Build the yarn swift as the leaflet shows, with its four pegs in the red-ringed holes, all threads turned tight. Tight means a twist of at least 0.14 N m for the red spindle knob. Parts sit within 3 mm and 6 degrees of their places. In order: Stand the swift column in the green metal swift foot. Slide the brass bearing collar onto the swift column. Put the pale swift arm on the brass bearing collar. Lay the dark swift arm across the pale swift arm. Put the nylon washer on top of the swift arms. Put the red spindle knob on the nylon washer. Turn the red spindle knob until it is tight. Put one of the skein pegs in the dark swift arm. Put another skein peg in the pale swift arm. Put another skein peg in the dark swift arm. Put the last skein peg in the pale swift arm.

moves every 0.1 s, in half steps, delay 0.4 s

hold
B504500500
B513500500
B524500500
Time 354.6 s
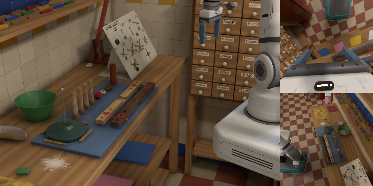C524 R572612635500600500437500422110e597508559

B532500500
B534500500
B529500500
B519500500
hold
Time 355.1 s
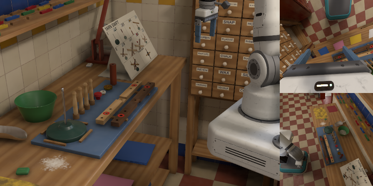C524 R565612641500600500437500422110e589508564

hold
hold
hold
hold
hold
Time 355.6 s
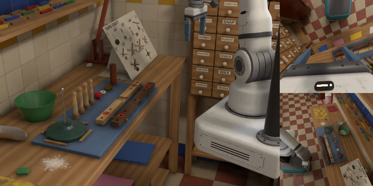C524 R558612646500600500437500422110e583508570

hold
hold
R485504505500504500460
R465506511500510500460
R440512517500520500460
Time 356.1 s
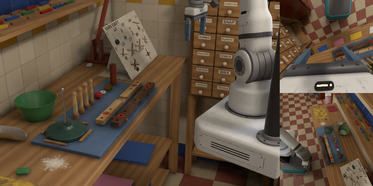C524 R558612646500600500437500422110e583508570

R421516522500530500460
R409520527500534500461
R405520528500536500500
R403520530501538501500
R403520527501538501500
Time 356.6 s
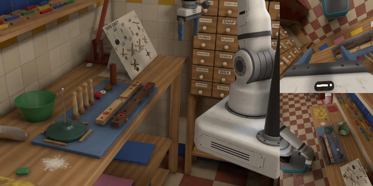C524 R547614650500600500427500432086e578510575

R403520527500536503500
R403520530500536503500
R403520530501538501500
R402522528501538501500
R403522527501536501500
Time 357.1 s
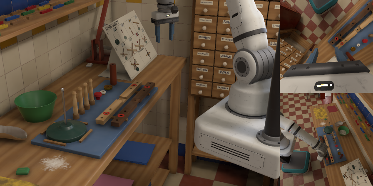C524 R521619657500600500408500460056e564519587

R405520528500536500500
R405520528499538501500
R403520530500538503500
R405520528501536501500
R409524527501534501500
